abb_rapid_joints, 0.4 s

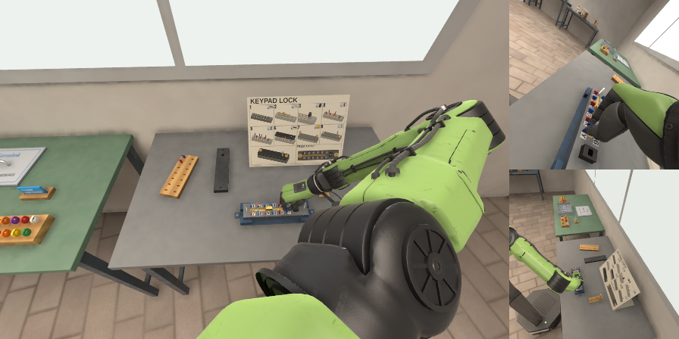R joints -59 82 99 18 46, 274 -399 76, 9 5 -99, 72 68 10, 0, tips 16 38 124, 16 53 125, 6 45 64, -10 43 57. Torso joints 860. Base. Head -46 52. Camera 103 -55 759, 43 -45 -78, -72 -70 0
MoveAbsJ [-59.5,82.2,99.0,18.3,46.2], vmax, fine, tool0;
g_MoveTo 0.0;
Set_thumb [15.6,38.0,123.9];
Set_index [16.4,52.8,125.4];
Set_middle [6.3,44.8,64.4];
Set_ring [-10.3,42.7,57.2];
Set_torso [859.8];
Set_base [0.0,0.0,0.0];
Set_head [-45.8,51.6];

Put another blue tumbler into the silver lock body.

MoveAbsJ [-59.5,82.2,99.0,18.3,46.3], vmax, fine, tool0;
Set_thumb [17.0,44.3,121.8];
Set_index [17.2,45.9,123.0];
Set_middle [6.3,44.8,64.2];
Set_ring [-10.3,42.3,57.6];
Set_torso [855.2];
